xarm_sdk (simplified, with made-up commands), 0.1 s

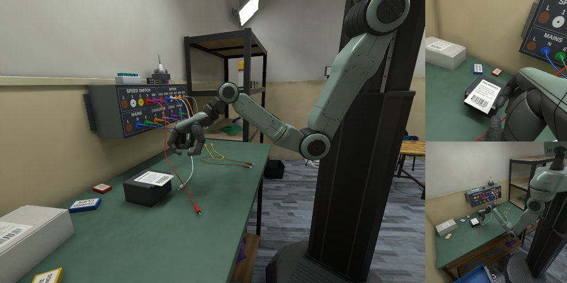R 493 -407 943, 33 13 -94, 45 -89 4, 7, tips 22 37 129, 24 76 130, 8 52 89, -13 48 79. Base. Camera 868 90 1173, -69 -67 -28, -69 73 -3
arm.set_servo_cartesian([492.6, -406.7, 943.2, 177.8, -20.6, 27.6])
arm.set_gripper_position(55)
arm.move_thumb(22.2, 37.5, 128.5)
arm.move_index(23.9, 75.7, 130.5)
arm.move_middle(8.2, 52.4, 89.1)
arm.move_ring(-13.3, 48.4, 79.3)
base.move(0.0, 0.0, 0.0)

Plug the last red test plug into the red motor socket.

arm.set_servo_cartesian([492.7, -376.3, 909.1, 180.9, -21.9, 40.4])
arm.set_gripper_position(59)
arm.move_index(23.9, 75.7, 130.4)
arm.move_middle(8.2, 52.6, 89.0)
arm.move_ring(-13.3, 48.4, 79.4)
